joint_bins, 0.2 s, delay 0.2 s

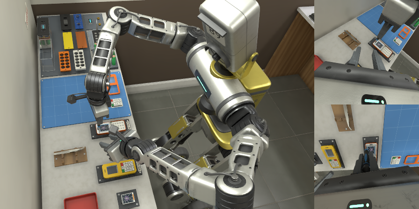R joints 102 24 -103 90 -78 83 -120, 466 -74 112, 0 0 -100, 8 -100 0, 16. L joints 120 41 -132 118 -93 13 -163, 461 42 139, 37 -67 -64, -88 -48 0, 34. Torso joints 349. Base. Camera 572 534 1006, -30 -54 -78, -93 34 12

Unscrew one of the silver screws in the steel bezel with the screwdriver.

131 127 124 127 131 125 217 1 128 128 128 128 128 128 128 79 128 128 128 128
